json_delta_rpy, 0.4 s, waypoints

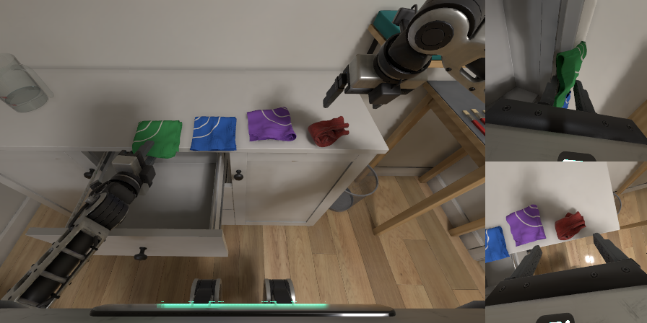R 476 -242 970, 43 -1 -90, -2 -100 0, 100. L 471 262 806, 97 -9 -24, 24 -3 97, 31. Base. Head 0 54. Camera 113 0 1251, 58 0 -81, 0 -100 0

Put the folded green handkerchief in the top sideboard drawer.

{"left": {"position": {"x": 0.5, "y": -0.1, "z": 1.1}, "grip": 0.19}, "base": {"forward": -0.1, "left": 0.0, "turn_left": 0.0}}
